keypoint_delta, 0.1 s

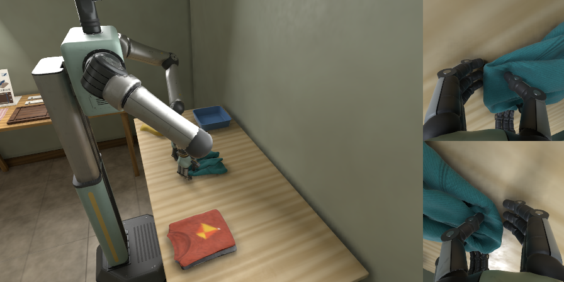R -110 874 969, 13 98 16, -60 21 -78, 34, tips 0 -26 145, 23 25 147, 0 25 146, -23 25 147. L -152 874 1095, 21 98 -4, 96 -21 -19, 38, tips 0 28 145, 23 -26 146, 0 -27 146, -23 -27 146. Base. Camera 897, 0 57 82, 100 0 0

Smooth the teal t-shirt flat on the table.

R500502501503500503497502496t500500500i500499500m500500500r500499500 L500502499496502501504500500t500500500i500500500m500500500r500500500 B500500500
